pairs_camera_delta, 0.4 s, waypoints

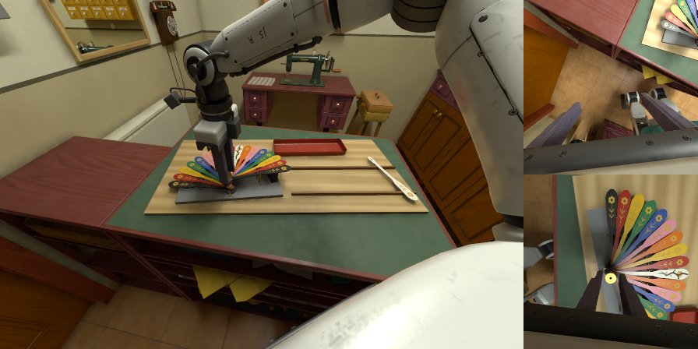R -93 -4 489, 0 72 70, 22 -68 70, 34. L -408 46 153, 0 72 69, 91 -28 29, 128. Base. Head -24 44. Camera 430, 0 -72 -69

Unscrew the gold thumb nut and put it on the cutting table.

R: position x=+0 y=+0 z=+0 rotation rx=+0.0 ry=-0.1 rz=-0.2 grip=-22 | L: position x=+0 y=+0 z=+0 | base forward=+0 left=+0 turn_left=+0.0 | head pan=+0.1 tilt=-0.1
